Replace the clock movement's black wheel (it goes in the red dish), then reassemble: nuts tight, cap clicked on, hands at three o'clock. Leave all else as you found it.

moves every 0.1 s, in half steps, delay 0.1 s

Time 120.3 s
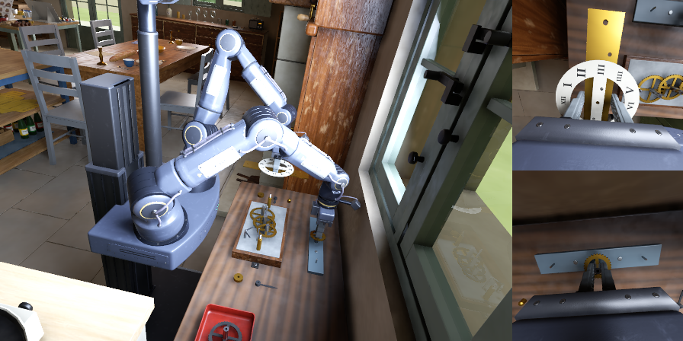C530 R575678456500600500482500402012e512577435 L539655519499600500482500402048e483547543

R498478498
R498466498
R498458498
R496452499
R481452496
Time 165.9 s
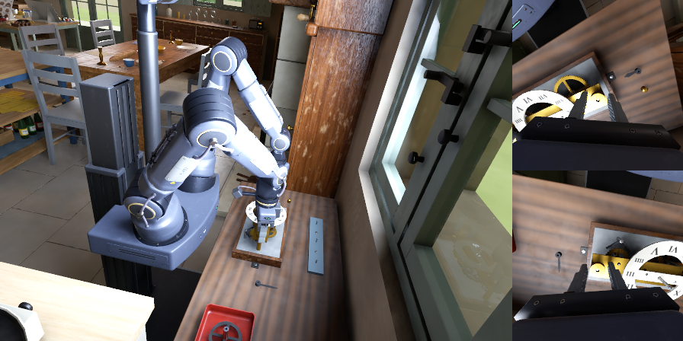C530 R523668435500600500464500593037e484558390 L534668493500600500542500591037e484548494

R498500500500444500500 L498500500500446500500
L500500500500482500500
hold
R498498502
hold
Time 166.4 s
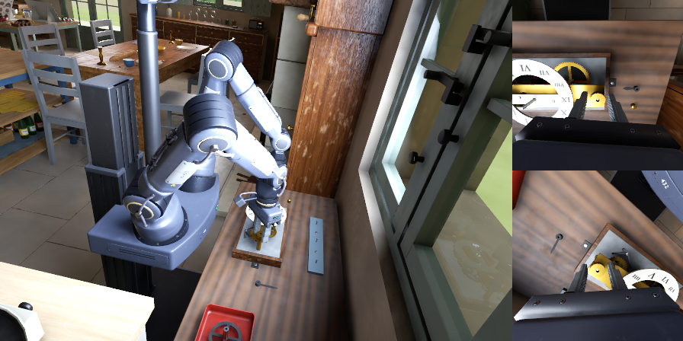C530 R523668435500600500450500587037e485559389 L534668493500600500527500596037e482550488

R498498502500500500463 L498498500500500500463
Le496504491
R498498500500504500500 L498498500500504500500
R500500500500538500500 L498500502500538500500e502502498
R498500502500580500500 L498500500500582500500
R498500502500608500500 L498500500500608500500
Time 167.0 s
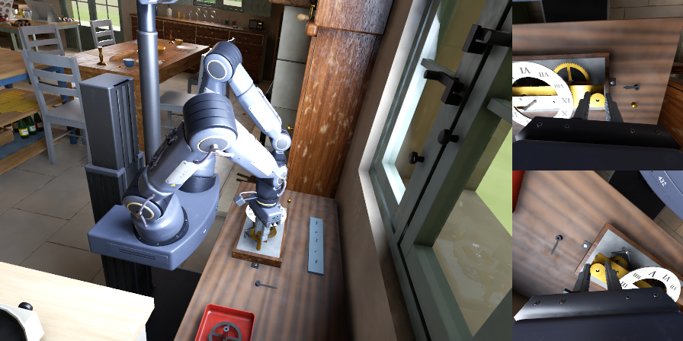C530 R523668435500600500465500594026e484558391 L534668493500600500543500590026e482550489

R498500502500616500500 L498500500500616500500e523482569
R498500502500616500500 L498500500500616500500
R498500502500618500500 L498500500500618500500
R498500502500618500500 L498500500500618500500
R498500502500616500500 L498500500498616500500
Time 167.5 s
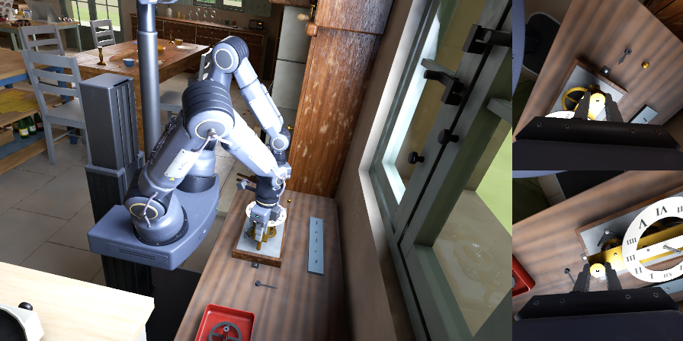C530 R523668435500600500569500572026e482554397 L534668493500600501600500501026e487547504

R498500502500616500500 L498500498498618500500
R498500502500616500500 L498500498500616502500
R498500502500618500500 L498500498500616502500
R498500502500616500500 L496500501500616502500
R498500502500616500500 L496500501500618502500
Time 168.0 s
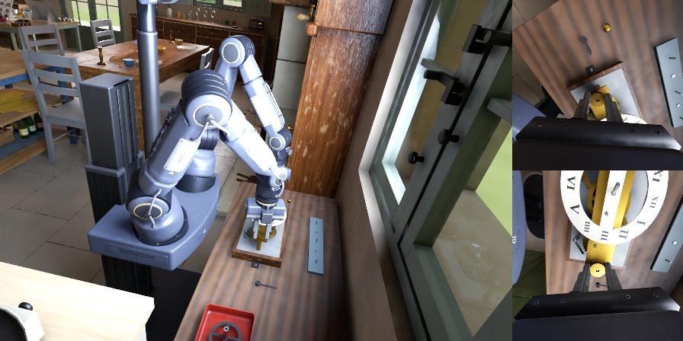C530 R523668435500600500599500488026e481551404 L534668493501600500560500420026e492547515

R498500502500616500500 L496500501500614502500
R498500502500618500500 L496500501500616502500
R498500502500614500500 L496500501500614502500
R498500502500614498500 L496500501500614500500
R498500502500614498500e492492542 L496500501500614500500
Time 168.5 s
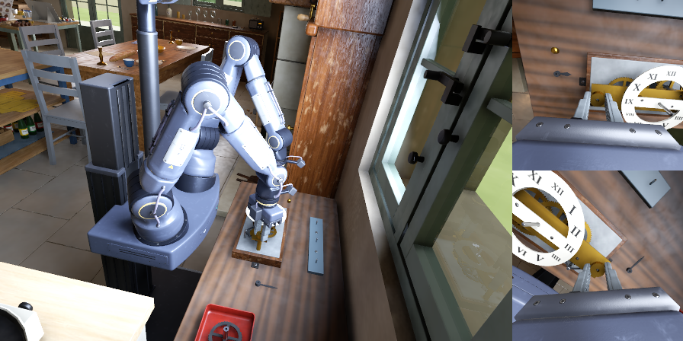C530 R523668435500600500540500408026e479549412 L534668493500600500462500407026e496548524

R498500502500614500500 L496500501500614500500
R498500502500618500500 L496500501502616500500
R498500502500616500500 L496500501502616500500
R498500502500616500500 L496500501502616500500
R498500502500616500500 L498500500500616500500
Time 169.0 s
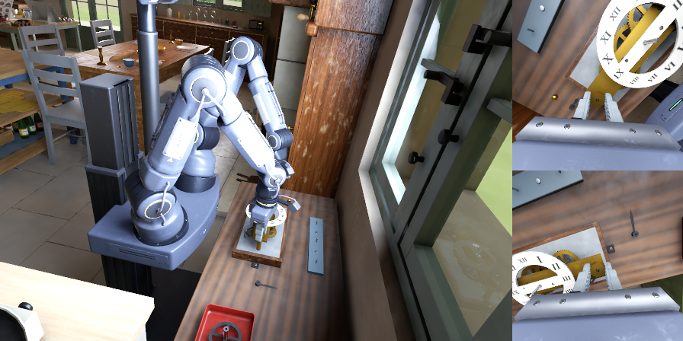C530 R523668435500600500443500418026e476548423 L534668493500600500401500484026e499550530

R498500502500614500500 L498500502500614500500
R498500500500616500500 L498500502500616500500
R498500500500616500500 L498500502500616500500
R498500500500616500500 L498500500500614500500
R498500500500616500500 L498500500500616500500
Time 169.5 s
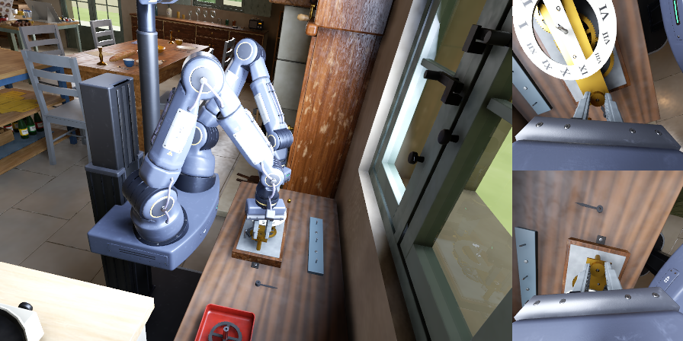C530 R523668435500600500402500517026e474548434 L534668493500600500444500583026e502552536

R498500500500614500500 L498500500500614500500
R496500501500614500500 L498500500500614500500
R496500501500616500500 L498500500500616500500
R496500501500610500500 L498500500500612500500
R496500503500580500500 L498500500500580500500
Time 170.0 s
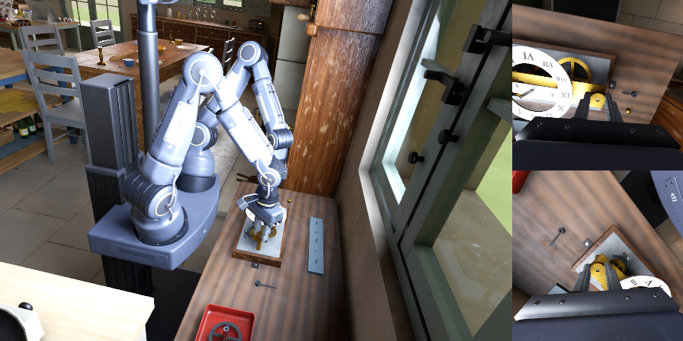C530 R523668435501600500454500589026e472551449 L534668493500600500531500595026e505555542

L498500500500536500500
R496500503500508502500
hold
hold
R498498500500500500500
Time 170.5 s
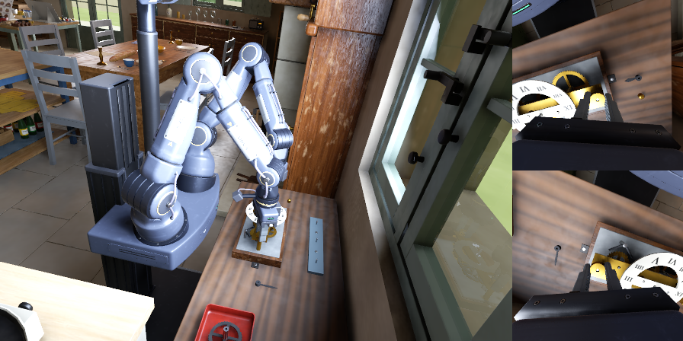C530 R523668435500600500477500597026e472552452 L534668493500600500554500584026e505556542

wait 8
R498498500500500500512 L498500500500500500512
hold
hold
hold
hold
R498500498
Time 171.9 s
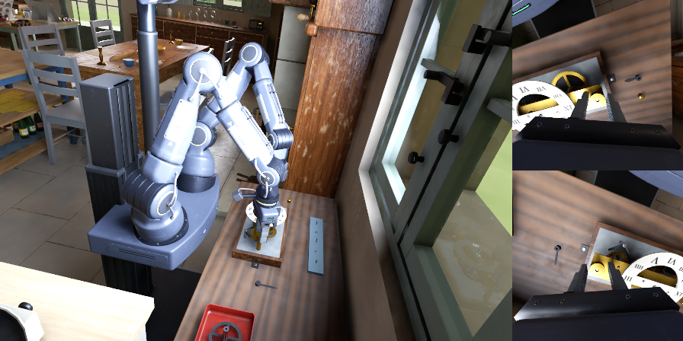C530 R523668436500600500477500597038e472552452 L534668493500600500554500584038e505556542

R498500498500482500500 L498498498500482498500
R498500500500444500500 L498498498500446498500
R498500500500412500500 L498498498500414500500
R498500500500400500500 L500498498500402500500
R498500498500396500500 L500498498500400500500
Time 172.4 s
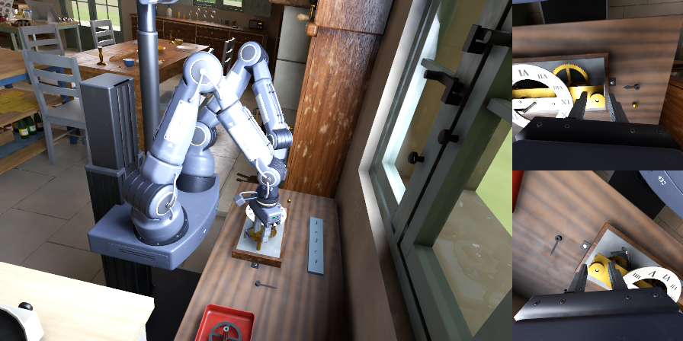C530 R523668436500600500431500573038e473550444 L534668493500600500505500600038e504554540

R498498498500398500500 L498498500500402500500
R498498498500396500500 L498498500500400500500
R498498500502398500500 L498498500500400500500
R498500500502400500500 L498494498500418500500
R498500500500398500500 L498486498500454500500
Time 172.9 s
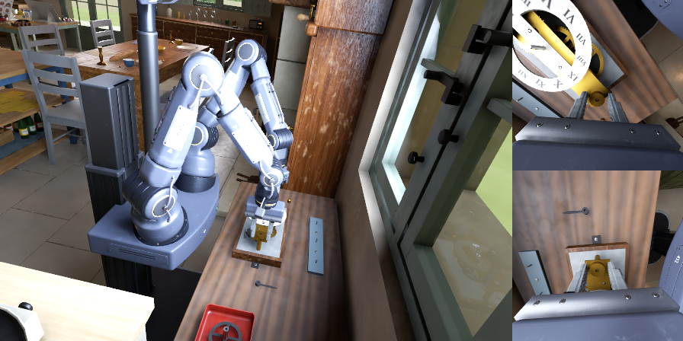C530 R523668436500600500400500498038e475548431 L534668493500600500433500574038e501552536

R498498498500398500500 L498474502
R498498500500398500500 L502462510500496500500
R498494500500418500500 L509462525500492500491
R498486500500454500500 L520476549500482500500
R499474496500486500500 L525498568500474500500
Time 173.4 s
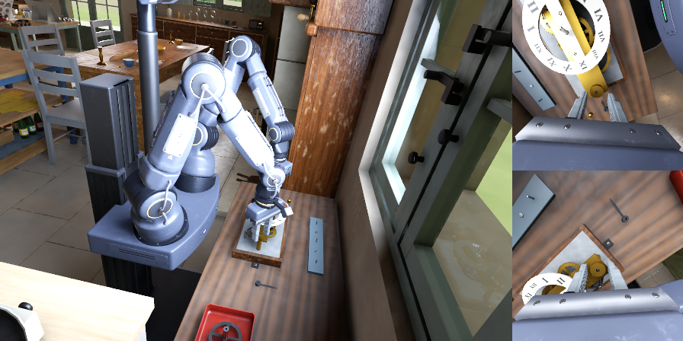C530 R523667436500600500433500426038e476547422 L535661496500600500422500562038e495550540

R500462490500496500500 L529518576500468500500
R499462474500492500491 L526536572502466500500
R500476449500484500500 L520554559502466500500
R502498426500476500500 L513566546502466500500
R503520418500470500500 L509570535500466500500
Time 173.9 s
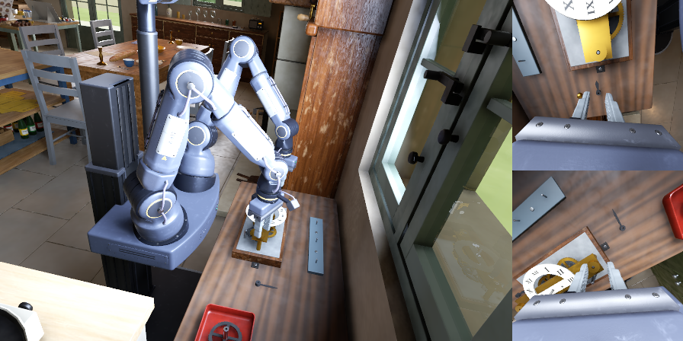C530 R524660428500600500442500419029e470546414 L542669514500600500407500537029e500553542

R500538425500466500500 L505562527500472498500
R496554438498464500500 L504546520500478498500
R495566454498464500500 L502526512502488500500
R495572462500466500500 L501510506500494500500
R496562470500472500500 L498502500
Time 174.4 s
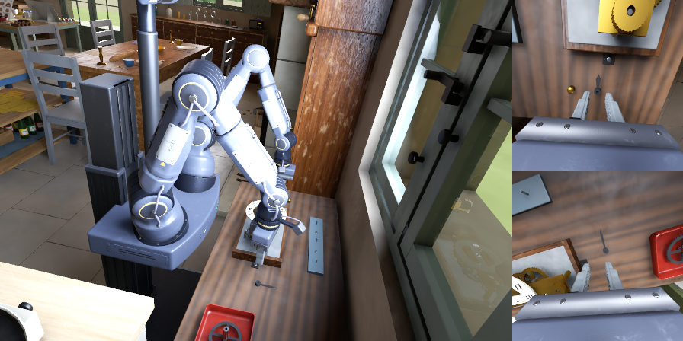C530 R524673412500600500469500405029e481551408 L543682519500600500402500518029e507557541

R496544478500480498500
R496526489500486498500
R497510496
hold
hold
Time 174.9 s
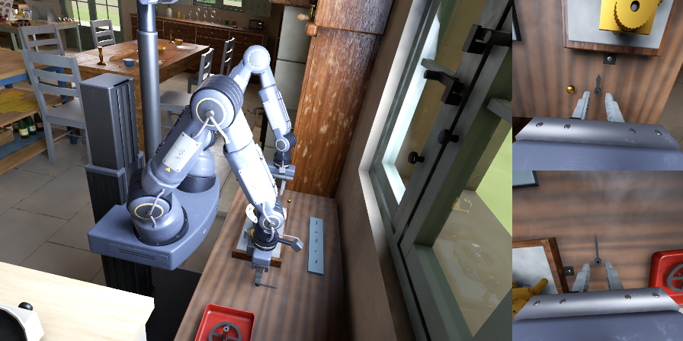C530 R523682408500600500482500402029e486554406 L543682519500600500402500518029e507557541

R500506498 L498504500
R500514498 L498514500
R500526500 L500526500
R498530500 L500530500
R498528500 L498528500
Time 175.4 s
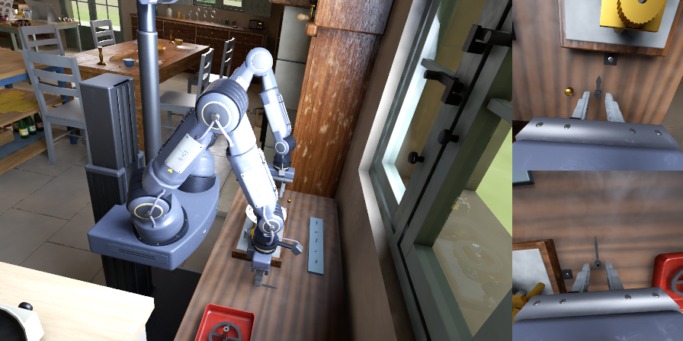C530 R524686408500600500482500402029e491557406 L543686519500600500402500518029e511559540

R498520500 L498518498
L498508498
hold
hold
R498500500500500500471 L498500500502500500471
hold
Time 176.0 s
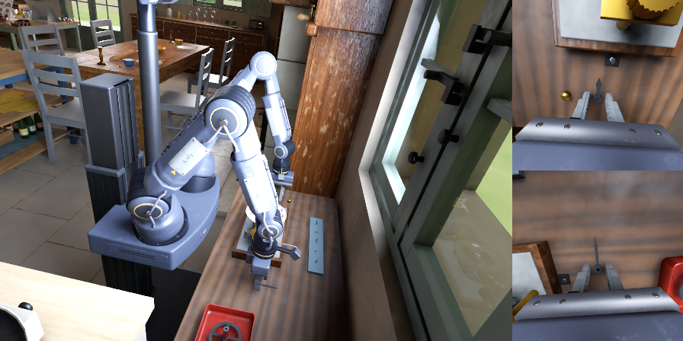C530 R524689408500600500482500402029e493558406 L543689519500600500402500518029e513561539

L498498500500500500500
R498498498 L498498500
hold
hold
R498498500 L498496500
